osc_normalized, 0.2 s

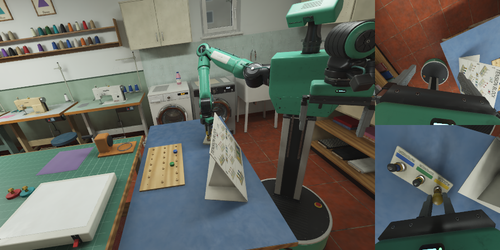R 162 -525 906, -1 0 -100, 54 84 0, 26. L 610 51 1253, 0 0 -100, 0 -100 0, 110. Base. Camera 1142 -34 1511, -75 -50 -44, -50 86 -12

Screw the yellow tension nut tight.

[0.002, -0.001, -0.001, 0.000, -0.006, -0.684, 1.00, 0.000, 0.000, 0.000, 0.000, 0.000, 0.000, -1.00, 0.000, 0.000, 0.000]
